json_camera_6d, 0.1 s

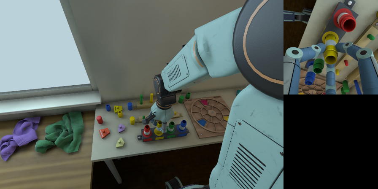R 83 137 630, 0 68 74, -15 -73 67, 21, tips 0 -19 146, 17 9 147, -16 9 146. Base. Camera 661, 0 -67 -74
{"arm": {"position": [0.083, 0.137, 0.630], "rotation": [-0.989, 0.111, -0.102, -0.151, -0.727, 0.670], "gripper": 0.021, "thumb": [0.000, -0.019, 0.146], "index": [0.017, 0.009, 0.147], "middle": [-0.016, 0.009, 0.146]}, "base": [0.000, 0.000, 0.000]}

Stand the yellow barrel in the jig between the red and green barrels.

{"arm": {"position": [0.083, 0.140, 0.633], "rotation": [-0.989, 0.111, -0.102, -0.151, -0.727, 0.670], "gripper": 0.006, "thumb": [0.000, -0.011, 0.142], "index": [0.006, 0.002, 0.141], "middle": [-0.005, 0.003, 0.141]}, "base": [0.000, 0.000, 0.000]}
